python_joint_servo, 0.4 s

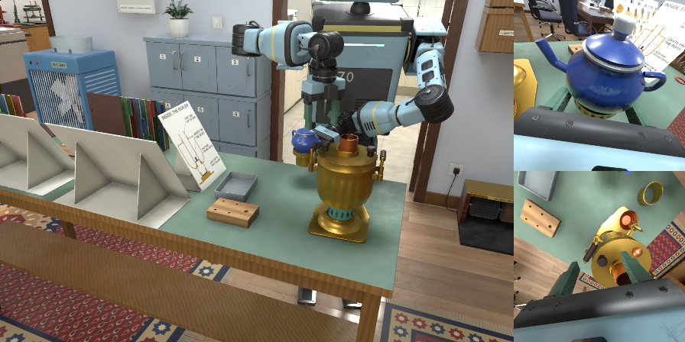R joints 112 26 -94 81 101 -92 22, 525 -137 1110, -1 2 -100, -54 84 2, 76. L joints 82 -1 -124 115 -17 -69 -76, 289 -171 922, 56 -74 -37, -80 -60 0, 84. Torso joints 503. Base. Camera 1571 -201 1458, -89 -10 -44, -11 99 0
right.servo_j([1.951, 0.457, -1.641, 1.406, 1.754, -1.604, 0.377])
right.gripper.move(0.076)
left.servo_j([1.430, -0.014, -2.171, 2.002, -0.304, -1.203, -1.329])
left.gripper.move(0.084)
torso.move(0.503)
base.move(0.000, 0.000, 0.000)

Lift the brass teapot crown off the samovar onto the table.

right.servo_j([1.919, 0.218, -1.629, 1.101, 1.730, -1.607, 0.326])
left.servo_j([1.330, -0.030, -2.246, 1.854, -0.442, -1.087, -1.272])
left.gripper.move(0.074)
